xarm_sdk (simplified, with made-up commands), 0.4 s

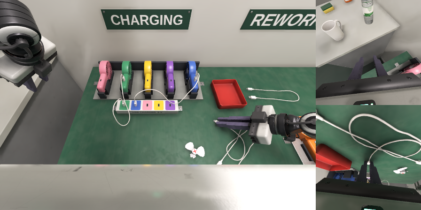R 375 -261 18, 37 61 -71, -86 52 0, 11. L 435 393 195, 20 54 -82, 94 -34 0, 38. Base. Head 0 58. Camera 139 0 530, 53 0 -85, 0 -100 0
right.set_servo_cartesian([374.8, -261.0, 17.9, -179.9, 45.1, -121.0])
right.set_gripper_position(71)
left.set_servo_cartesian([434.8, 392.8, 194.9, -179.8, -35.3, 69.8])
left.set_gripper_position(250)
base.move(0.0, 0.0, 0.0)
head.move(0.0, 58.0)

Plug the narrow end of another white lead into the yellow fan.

right.set_servo_cartesian([374.9, -269.2, 42.0, -181.8, 44.5, -123.4])
right.set_gripper_position(0)
base.move(0.1, 0.2, 0.0)
head.move(0.2, 58.0)
